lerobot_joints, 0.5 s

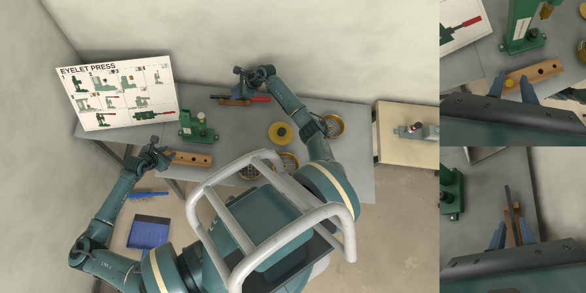R joints 39 32 -30 58 -110 69 -61, 591 -279 865, 28 47 -84, 85 -52 0, 29. L joints 45 41 -70 96 -110 46 -22, 478 82 885, 24 -57 -78, -92 -39 0, 32. Torso joints 491. Base. Camera 77 81 1999, 28 -16 -95, -48 -88 1
{"right_j1.pos": 39.4, "right_j2.pos": 31.9, "right_j3.pos": -29.5, "right_j4.pos": 57.7, "right_j5.pos": -109.5, "right_j6.pos": 69.1, "right_j7.pos": -60.5, "right_grip.pos": 26, "left_j1.pos": 45.0, "left_j2.pos": 41.4, "left_j3.pos": -69.6, "left_j4.pos": 96.3, "left_j5.pos": -109.9, "left_j6.pos": 45.9, "left_j7.pos": -22.1, "left_grip.pos": 30, "t1.pos": 491.5, "forward.pos": 0.0, "left.pos": 0.0, "turn_left.pos": 0.0}

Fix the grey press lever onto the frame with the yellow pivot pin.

{"right_j1.pos": 39.9, "right_j2.pos": 28.5, "right_j3.pos": -30.3, "right_j4.pos": 49.0, "right_j5.pos": -108.8, "right_j6.pos": 65.1, "right_j7.pos": -66.5, "right_grip.pos": 26, "left_j1.pos": 43.0, "left_j2.pos": 40.3, "left_j3.pos": -70.2, "left_j4.pos": 92.3, "left_j5.pos": -109.2, "left_j6.pos": 43.1, "left_j7.pos": -25.8, "left_grip.pos": 30, "t1.pos": 491.5, "forward.pos": -0.1, "left.pos": 0.2, "turn_left.pos": 0.0}
